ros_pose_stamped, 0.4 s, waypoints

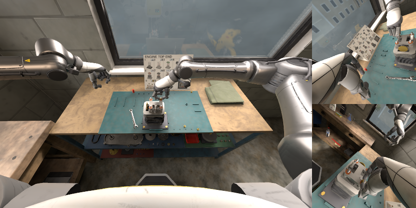R 555 -30 209, 0 1 -100, -7 100 1, 1, tips 18 38 122, 19 64 123, 7 47 75, -11 44 67. L 579 287 297, 0 0 -100, -81 58 0, 13, tips 16 -30 123, 18 -72 124, 7 -47 80, -11 -44 71. Base. Head 0 50. Camera 131 0 669, 64 0 -77, 0 -100 0
right_pose: {position: {x: 0.5552, y: -0.0301, z: 0.2086}, orientation: {x: 0.035, y: -0.999, z: -0.006, w: 0.000}}
right_gripper: {position: 0.0006}
right_thumb: {thumb_x: 0.0177, thumb_y: 0.0384, thumb_z: 0.1215}
right_index: {index_x: 0.0187, index_y: 0.0637, index_z: 0.1229}
right_middle: {middle_x: 0.0070, middle_y: 0.0466, middle_z: 0.0750}
right_ring: {ring_x: -0.0107, ring_y: 0.0436, ring_z: 0.0665}
left_pose: {position: {x: 0.5792, y: 0.2865, z: 0.2973}, orientation: {x: 0.457, y: -0.889, z: 0.000, w: 0.002}}
left_gripper: {position: 0.0134}
left_thumb: {thumb_x: 0.0162, thumb_y: -0.0296, thumb_z: 0.1226}
left_index: {index_x: 0.0179, index_y: -0.0716, index_z: 0.1240}
left_middle: {middle_x: 0.0071, middle_y: -0.0468, middle_z: 0.0796}
left_ring: {ring_x: -0.0109, ring_y: -0.0436, ring_z: 0.0712}
base: {forward: 0.0000, left: 0.0000, turn_left: 0.000}
head: {pan: -0.002, tilt: 0.873}

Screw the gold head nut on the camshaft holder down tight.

right_pose: {position: {x: 0.5561, y: -0.0299, z: 0.2089}, orientation: {x: -0.342, y: -0.940, z: -0.012, w: -0.007}}
right_gripper: {position: 0.0000}
right_thumb: {thumb_x: 0.0176, thumb_y: 0.0436, thumb_z: 0.1199}
right_index: {index_x: 0.0196, index_y: 0.0568, index_z: 0.1201}
right_middle: {middle_x: 0.0070, middle_y: 0.0467, middle_z: 0.0710}
right_ring: {ring_x: -0.0106, ring_y: 0.0446, ring_z: 0.0626}
left_pose: {position: {x: 0.5812, y: 0.2865, z: 0.2973}, orientation: {x: 0.458, y: -0.889, z: -0.001, w: 0.002}}
left_gripper: {position: 0.0129}
left_thumb: {thumb_x: 0.0163, thumb_y: -0.0295, thumb_z: 0.1226}
left_index: {index_x: 0.0179, index_y: -0.0715, index_z: 0.1239}
left_middle: {middle_x: 0.0071, middle_y: -0.0468, middle_z: 0.0797}
base: {forward: 0.0001, left: -0.0002, turn_left: -0.001}
